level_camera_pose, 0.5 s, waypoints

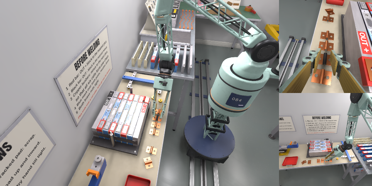R 124 860 683, -17 73 -67, -97 0 24, 32. Camera 904, 0 70 72, 100 0 0
R531715421483573433403500524032

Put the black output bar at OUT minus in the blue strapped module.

R531717420
